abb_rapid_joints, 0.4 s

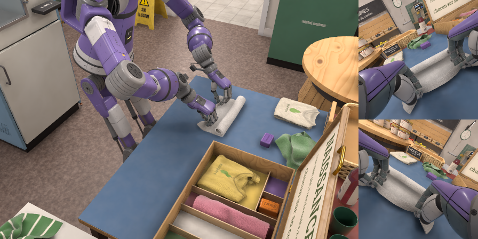R joints 86 38 -116 110 5 -56 110, 444 -64 816, 8 17 -98, 99 9 10, 1, tips 15 43 121, 18 59 124, 4 59 124, -12 57 121. L joints 44 38 -63 110 5 -59 69, 445 71 816, 9 -16 -98, -99 8 -10, 1, tips 15 -43 121, 19 -59 125, 5 -58 123, -13 -56 121. Torso joints 486. Base. Camera 786 -1007 1699, -33 67 -66, 89 45 0
T_ROB_R: MoveAbsJ [86.1,37.8,-115.6,109.9,5.3,-56.2,110.0], vmax, fine, tool0;
T_ROB_R: g_MoveTo 0.7;
T_ROB_R: Set_thumb [14.7,43.4,121.3];
T_ROB_R: Set_index [17.6,59.1,124.0];
T_ROB_R: Set_middle [4.2,59.1,123.7];
T_ROB_R: Set_ring [-12.0,56.9,121.0];
T_ROB_L: MoveAbsJ [44.3,38.4,-62.7,110.2,5.3,-59.2,68.5], vmax, fine, tool0;
T_ROB_L: g_MoveTo 0.7;
T_ROB_L: Set_thumb [15.5,-42.7,121.2];
T_ROB_L: Set_index [18.6,-59.0,124.5];
T_ROB_L: Set_middle [4.6,-58.0,123.4];
T_ROB_L: Set_ring [-12.7,-56.1,121.1];
Set_torso [486.4];
Set_base [0.0,0.0,0.0];

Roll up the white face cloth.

T_ROB_R: MoveAbsJ [86.2,37.5,-115.3,108.5,5.9,-55.1,109.6], vmax, fine, tool0;
T_ROB_R: g_MoveTo 0.0;
T_ROB_R: Set_thumb [20.9,75.9,101.8];
T_ROB_R: Set_index [19.3,36.5,114.6];
T_ROB_R: Set_middle [4.5,48.0,119.7];
T_ROB_R: Set_ring [-12.9,54.7,122.0];
T_ROB_L: MoveAbsJ [44.9,37.9,-62.6,108.8,6.2,-58.6,68.0], vmax, fine, tool0;
T_ROB_L: g_MoveTo 0.0;
T_ROB_L: Set_thumb [20.7,-75.2,101.9];
T_ROB_L: Set_index [19.1,-34.0,113.7];
T_ROB_L: Set_middle [4.3,-47.0,119.2];
T_ROB_L: Set_ring [-12.7,-54.4,121.2];
